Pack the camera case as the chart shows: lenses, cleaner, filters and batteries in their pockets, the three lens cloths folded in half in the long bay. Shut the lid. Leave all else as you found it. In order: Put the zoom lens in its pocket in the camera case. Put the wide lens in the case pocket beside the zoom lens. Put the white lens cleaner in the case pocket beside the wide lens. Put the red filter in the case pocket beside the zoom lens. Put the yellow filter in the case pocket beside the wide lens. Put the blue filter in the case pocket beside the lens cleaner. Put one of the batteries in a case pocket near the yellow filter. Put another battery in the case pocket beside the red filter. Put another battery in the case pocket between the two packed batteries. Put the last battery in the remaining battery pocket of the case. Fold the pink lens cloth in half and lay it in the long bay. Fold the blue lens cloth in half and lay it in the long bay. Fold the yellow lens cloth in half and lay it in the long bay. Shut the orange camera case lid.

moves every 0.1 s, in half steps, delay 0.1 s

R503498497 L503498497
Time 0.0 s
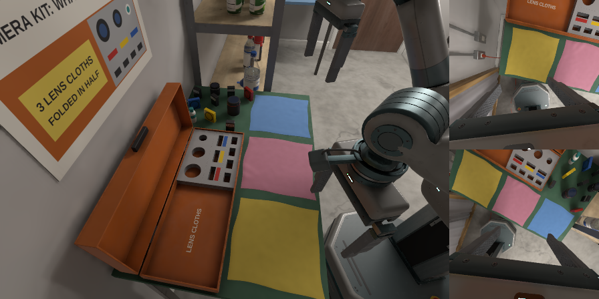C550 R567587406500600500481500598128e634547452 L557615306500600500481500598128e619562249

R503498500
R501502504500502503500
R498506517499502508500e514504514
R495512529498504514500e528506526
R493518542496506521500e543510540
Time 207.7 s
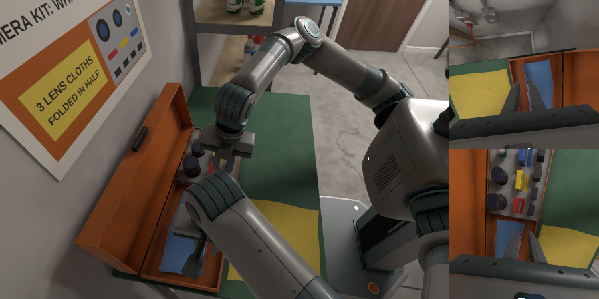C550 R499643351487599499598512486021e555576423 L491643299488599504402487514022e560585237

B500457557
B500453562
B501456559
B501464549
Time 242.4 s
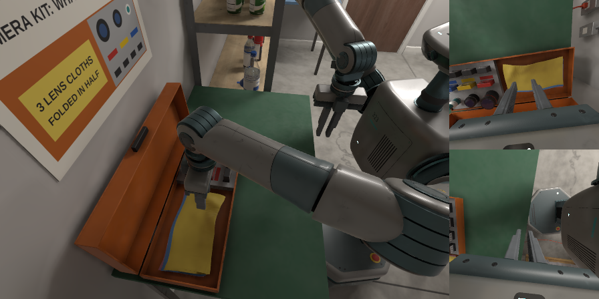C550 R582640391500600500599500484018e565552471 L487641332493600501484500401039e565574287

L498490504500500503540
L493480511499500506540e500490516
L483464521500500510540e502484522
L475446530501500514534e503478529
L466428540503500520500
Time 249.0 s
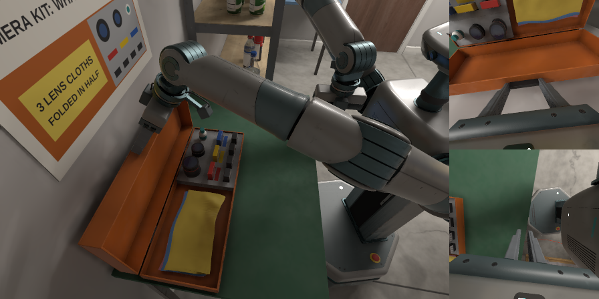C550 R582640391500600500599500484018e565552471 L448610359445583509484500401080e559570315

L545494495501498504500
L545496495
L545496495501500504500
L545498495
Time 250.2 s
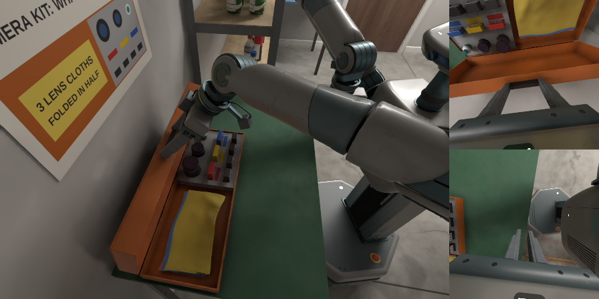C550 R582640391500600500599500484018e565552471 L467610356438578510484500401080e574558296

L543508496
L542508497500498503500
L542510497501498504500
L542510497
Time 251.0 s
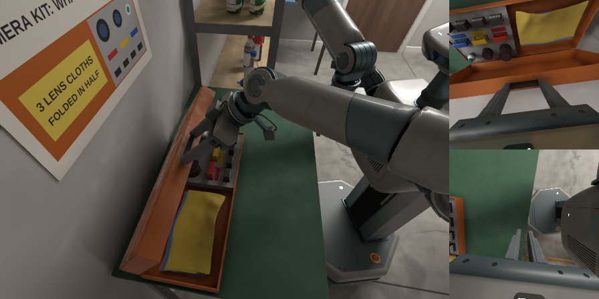C550 R582640391500600500599500484018e565552471 L478614354433574511484500401080e583553288

L537514498
L533514499500498503500e506504482
L528512500e498510478
L524510501501498502500e495516478
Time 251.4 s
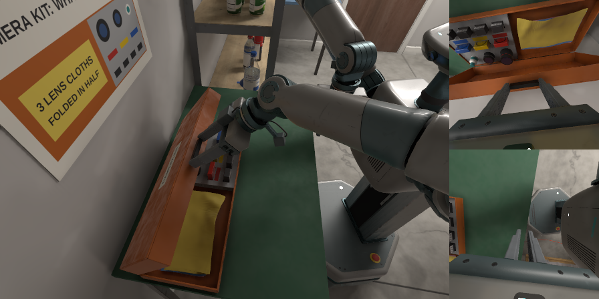C550 R582640391500600500599500484018e565552471 L484617354431572511484500401080e587551286

L518506501e496512485
L514504502500500500500
L510502502500500500500
hold
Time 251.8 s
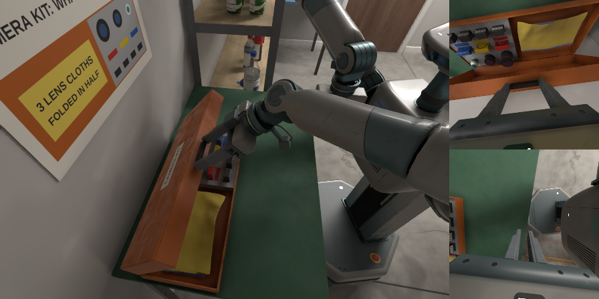C550 R582640391500600500599500484018e565552471 L486618353430571511484500401080e587553282

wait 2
L505498503
L507500502
L510502502500500500500
L514506502
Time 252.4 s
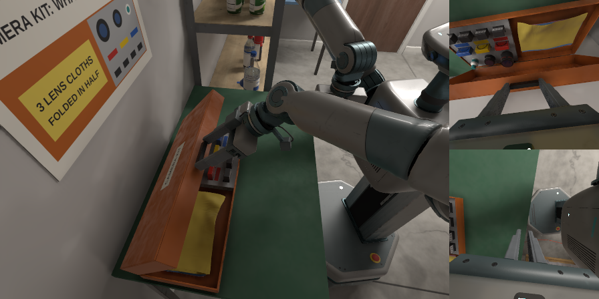C550 R582640391500600500599500484018e565552471 L486618353430571511484500401080e587553282

L518508501
L520512499500500500500
L524514498500500503500
L527518499
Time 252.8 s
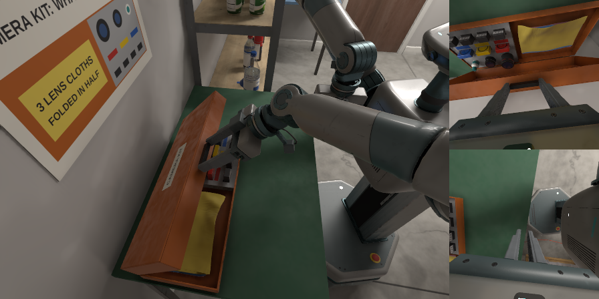C550 R582640391500600500599500484018e565552471 L489620353429570511484500401080e588553281

L529520497501500504500
L527520499e496512483
L527522499500500503500e492520478
L527522499500500503500e488524476
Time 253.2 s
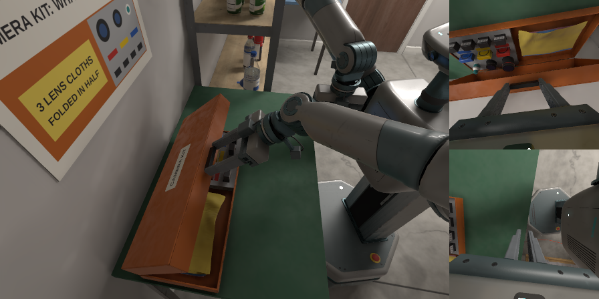C550 R582640391500600500599500484018e565552471 L493623352427568512484500401080e590553278

L527522499501500504500
L524524498
L524524498500500503500
L524524498500498503500
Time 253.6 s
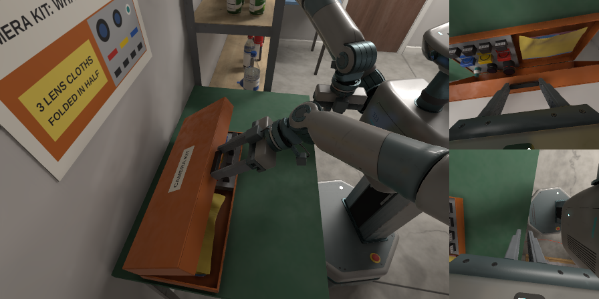C550 R582640391500600500599500484018e565552471 L497627351426566512484500401080e589556275

L524526498501498504500
L523526500
L522526498501500504500
L520526499e492512493
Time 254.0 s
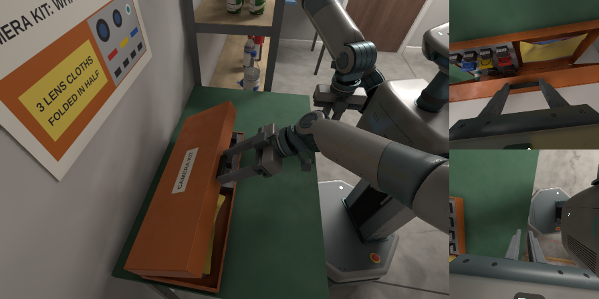C550 R582640391500600500599500484018e565552471 L500631351424564512485500401080e589558273

L520528499501500504500e491512495
L520528499
L520528499501500504500
L518528501
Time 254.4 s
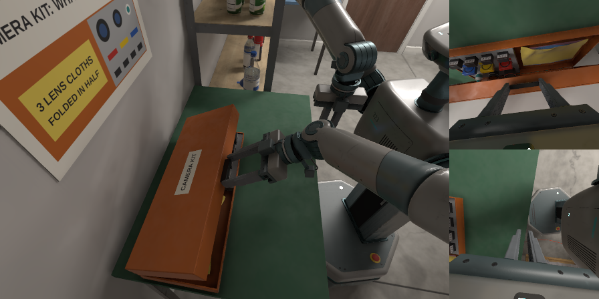C550 R582640391500600500599500484018e565552471 L503636350422562512484500401080e588560271

L518530501501500504500
L517530499
L516530500501500504500
L516530500e482520499
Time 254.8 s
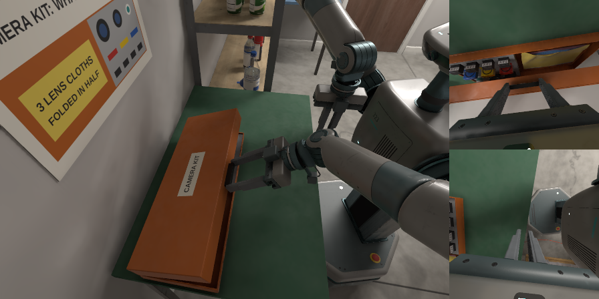C550 R582640391500600500599500484018e565552471 L506640350421559513484500401080e585564269

L516532500501500504500e480520501
L514530502e480520501
L513530500500500503500e480522501
L511524501500498503500
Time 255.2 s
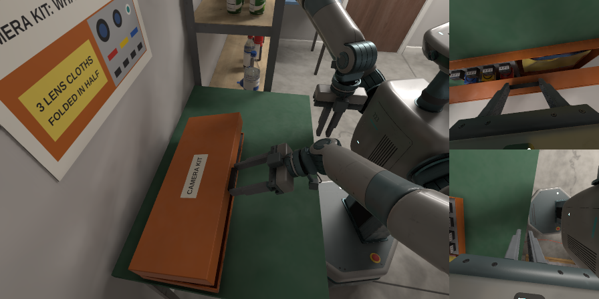C550 R582640391500600500599500484018e565552471 L508645350419557513484500401080e583567268

L508522501
L508518501501498502500
L507514502
hold
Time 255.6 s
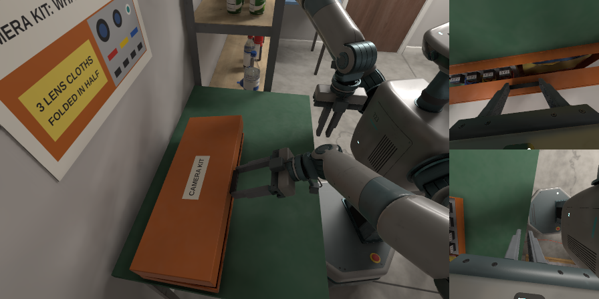C550 R582640391500600500599500484018e565552471 L509649349418555513484500401080e580570268

L504506502
L503500503500500500500
hold
hold
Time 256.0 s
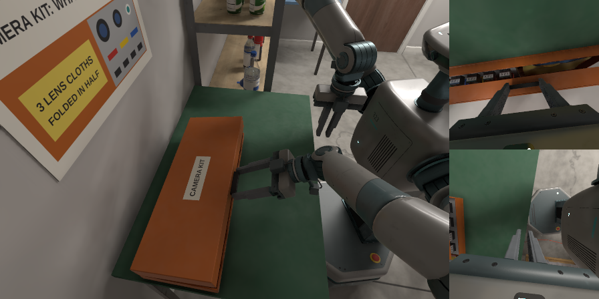C550 R582640391500600500599500484018e565552471 L509650349418555513484500401080e579571268

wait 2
L503498503
L503502503e492518491
L503504503e487528487
L504508502e485536484
L504510502500500500500e486532488
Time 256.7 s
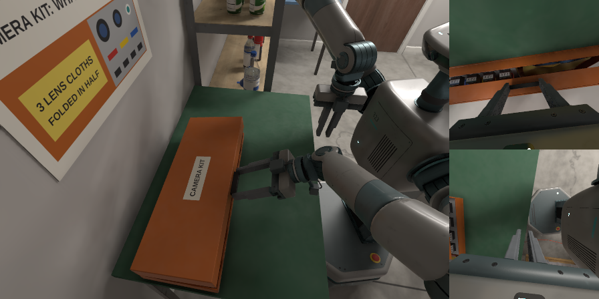C550 R582640391500600500599500484018e565552471 L509650349417555513485500401080e578573267

L504512502501500502500e488526492
L503512500
L501512502500500503500
L501512502
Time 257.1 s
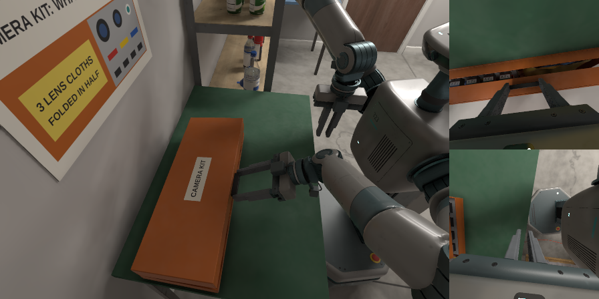C550 R582640391500600500599500484018e565552471 L510652349417554513485500401080e576577266

L501514502
L501514502500500500500
L501514502
L500512500
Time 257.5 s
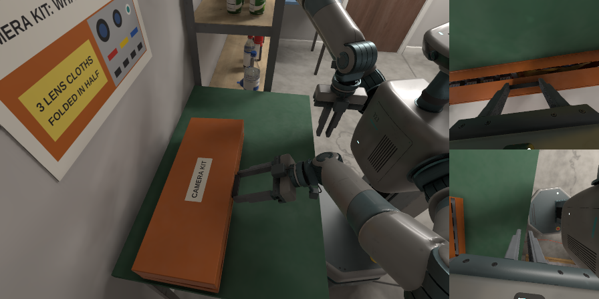C550 R582640391500600500599500484018e565552471 L510655349416553513484500401080e575580266

L500514500500500500500
L500514500
L500514500
L500514500500500500500e493508503
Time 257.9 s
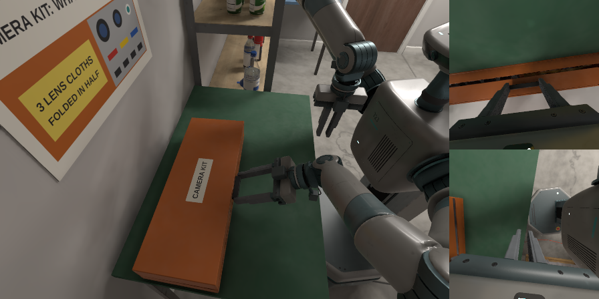C550 R582640391500600500599500484018e565552471 L511657349416552514484500401080e574582265

L500516500e491510505
L500516500e492516499
L501498502500500500500e500500500
L498496501499500498500e503496500
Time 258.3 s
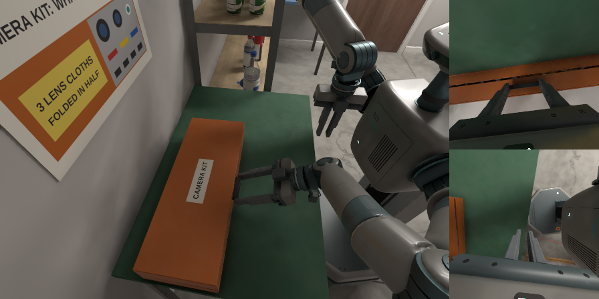C550 R582640391500600500599500484018e565552471 L511658349415551514484500401080e572584265

hold
hold
hold
hold
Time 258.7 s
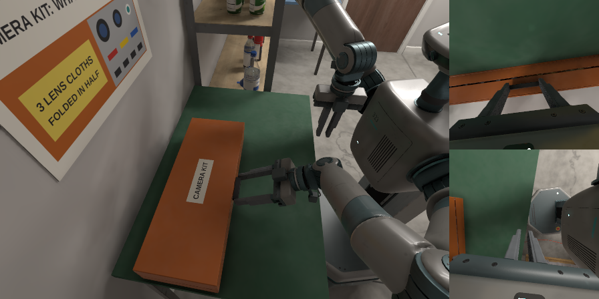C550 R582640391500600500599500484018e565552471 L511658349416552514484500401080e573583265

hold
L497496503
L497498503
hold
L498500501500500500500
L498502501
L498504501
L498506501
L498508501
L498510501
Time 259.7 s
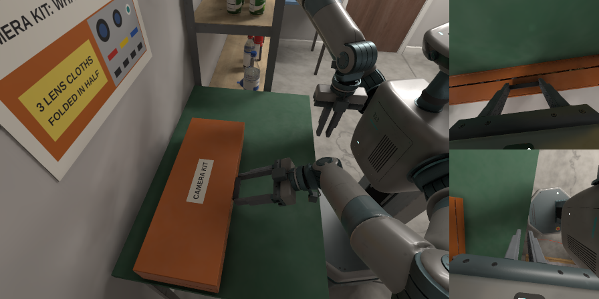C550 R582640391500600500599500484018e565552471 L511658349415552514484500401080e573583265

L498510501
L498510501
L498510501
hold
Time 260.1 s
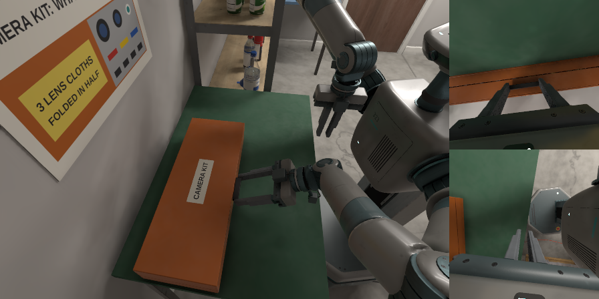C550 R582640391500600500599500484018e565552471 L511659349415551514484500401080e572585265

hold
hold
L501498502500500500500
hold
hold
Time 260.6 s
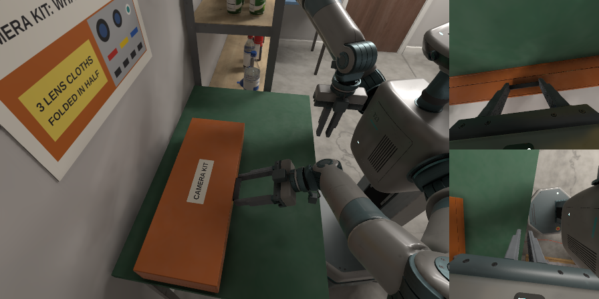C550 R582640391500600500599500484018e565552471 L511659349415551514484500401080e572585265

hold
hold
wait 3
L501498502500500500530
hold
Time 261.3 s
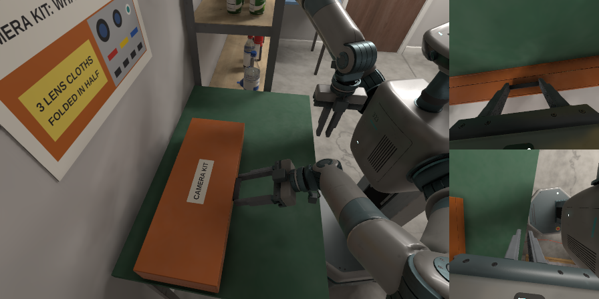C550 R582640391500600500599500484018e565552471 L511659349415551514484500401080e572585265

hold
L503498500
R501498502500500500540
R501498502500500500540 L503498500499500498500
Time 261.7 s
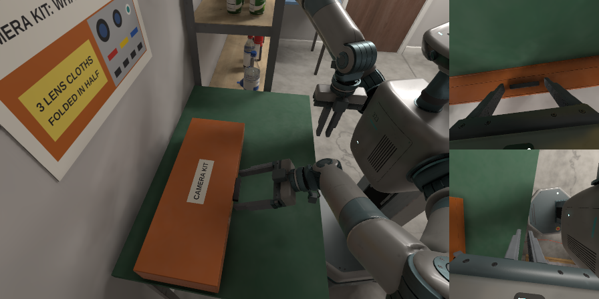C550 R582640391500600500599500484018e565552471 L511659349415551514484500401110e572585265

R503498500500500500540 L502498499498500494500
R503500500500500500528 L503492500497500490500
L507484499497500487500
L513474500497500487500
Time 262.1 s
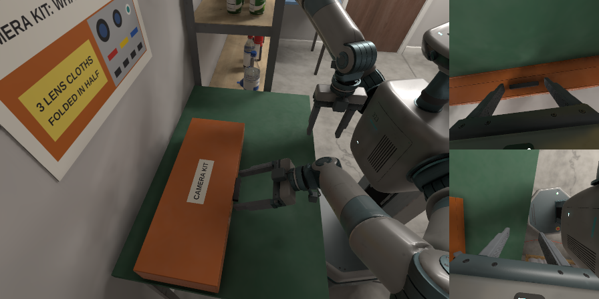C550 R582640391500600500599500484080e565552471 L511659349417554513484500401110e572584265

L516470497499500486500e533454499
R501498502 L519462495497500484500
L524454491498500481500
L530444486497500477500
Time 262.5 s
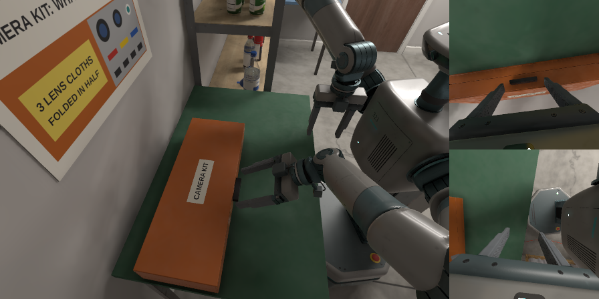C550 R582640391500600500599500484080e565552471 L513654348421560512484500401110e577577265

L533434481496500473500e578430491
L538426477495500471500
L540420476495500471500
L542416476496500473500
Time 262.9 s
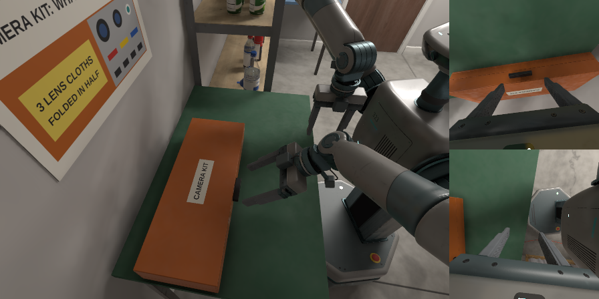C550 R582640391500600500599500484080e565552471 L518644345431571510484499401110e589566264

L542414476496500473500
L544412475496500473500e561468490
L545410476496500473500e552472494
L542420479496500475500e540478496
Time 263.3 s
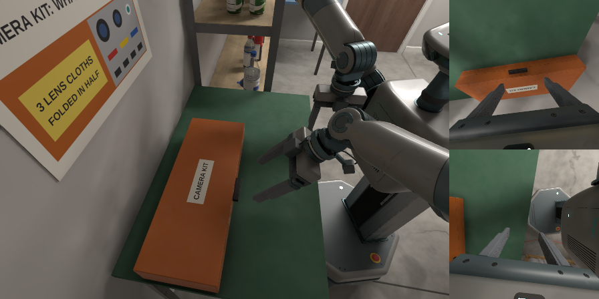C550 R582640391500600500599500484080e565552471 L524630341442581509484500401110e601559261

L536432484497500480500e527486499
L527454489499500486500e514492499
hold
hold
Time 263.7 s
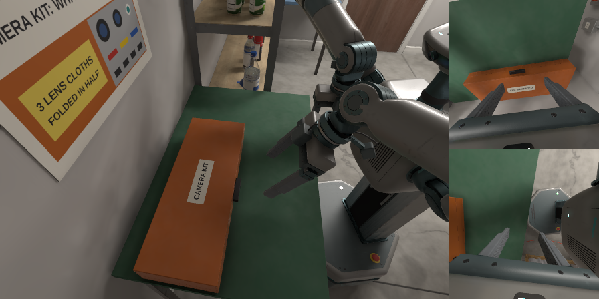C550 R582640391500600500599500484080e565552471 L530620338451587508484500401110e607556261

hold
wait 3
L500498503
hold
hold
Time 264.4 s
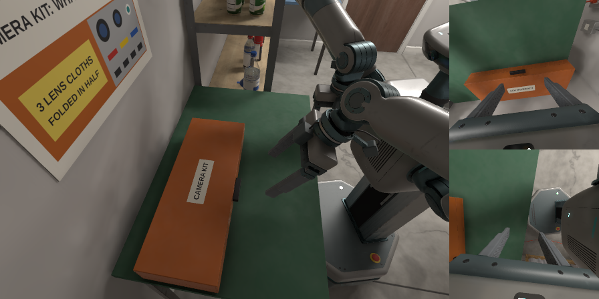C550 R582640391500600500599500484080e565552471 L530619338452587508484500401110e607556260

hold
hold
hold
L501500502
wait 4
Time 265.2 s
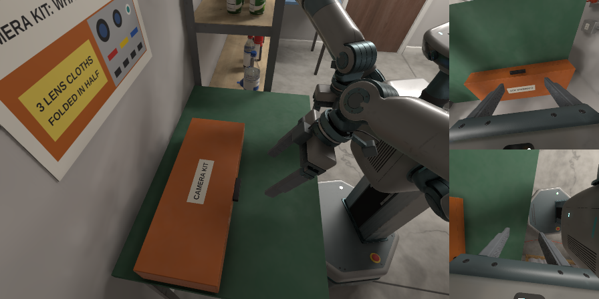C550 R582640391500600500599500484080e565552471 L530620338452587508484500401110e607556261

hold
hold
hold
hold
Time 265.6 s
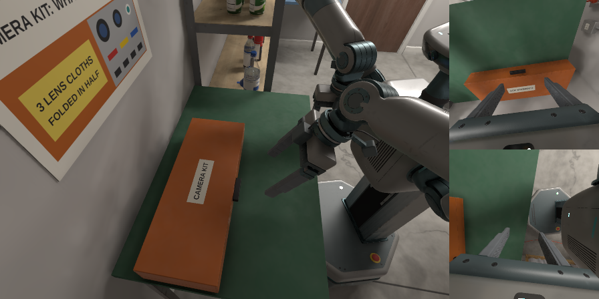C550 R582640391500600500599500484080e565552471 L530620338452587508484500401110e607556261

hold
hold
hold
hold
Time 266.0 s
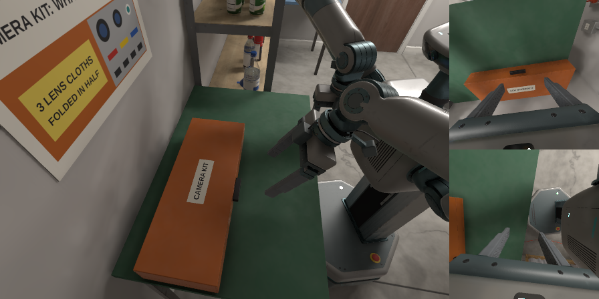C550 R582640391500600500599500484080e565552471 L530620338452587508484500401110e607556261

done
